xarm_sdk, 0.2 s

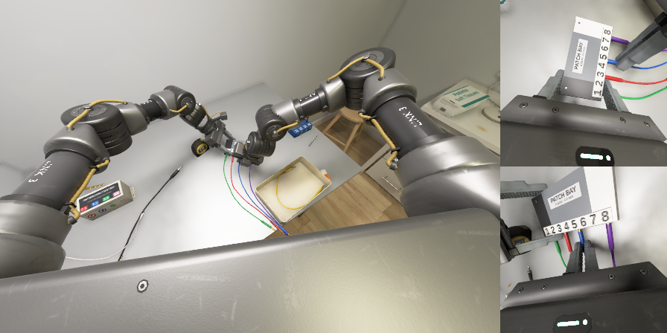R 512 -24 21, 35 31 -88, -25 -88 -40, 6. L 592 11 22, -16 -59 -79, -96 27 0, 70. Base. Head -8 58. Camera 116 -9 609, 52 -7 -85, -14 -99 0
right.set_servo_cartesian([511.8, -23.6, 21.1, -155.4, -13.5, -22.2])
right.set_gripper_position(48)
left.set_servo_cartesian([592.4, 10.7, 22.0, -179.8, -37.6, -105.8])
left.set_gripper_position(539)
base.move(0.0, 0.0, 0.0)
head.move(-7.9, 58.4)

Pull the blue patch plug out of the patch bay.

right.set_servo_cartesian([506.1, -21.8, 20.9, -155.4, -13.1, -21.8])
right.set_gripper_position(0)
left.set_servo_cartesian([596.1, 10.2, 14.9, -179.3, -37.0, -104.9])
left.set_gripper_position(462)
base.move(0.1, 0.0, 0.0)
head.move(-7.8, 58.5)
